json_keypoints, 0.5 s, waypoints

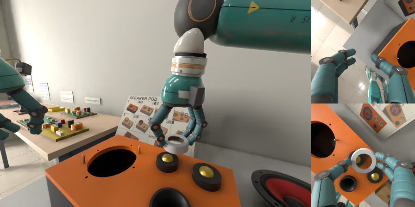R 435 -15 175, 21 10 -97, 40 -92 -1, 52, tips 0 -34 145, 12 35 146, -12 36 147. L 388 325 205, 29 7 -95, 22 -97 0, 35, tips 0 27 146, 12 -25 147, -12 -25 147. Base. Camera 200 9 294, 98 9 -15, 10 -100 0
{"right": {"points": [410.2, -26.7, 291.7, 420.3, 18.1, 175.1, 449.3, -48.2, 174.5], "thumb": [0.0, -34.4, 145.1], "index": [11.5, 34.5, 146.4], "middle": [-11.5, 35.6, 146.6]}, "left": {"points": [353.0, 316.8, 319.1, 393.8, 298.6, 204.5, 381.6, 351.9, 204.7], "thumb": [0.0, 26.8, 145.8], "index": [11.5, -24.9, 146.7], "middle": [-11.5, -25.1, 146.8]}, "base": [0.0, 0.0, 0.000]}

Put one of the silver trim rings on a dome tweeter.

{"right": {"points": [401.8, -11.4, 279.8, 411.8, 26.6, 162.8, 436.5, -25.3, 162.2], "thumb": [0.0, -19.5, 141.8], "index": [11.5, 22.7, 144.4], "middle": [-11.5, 21.7, 144.5]}, "left": {"points": [352.9, 316.7, 319.0, 393.8, 298.6, 204.3, 381.6, 351.6, 204.5], "thumb": [0.0, 26.9, 145.5], "index": [11.5, -25.6, 146.5], "middle": [-11.5, -25.4, 146.8]}}
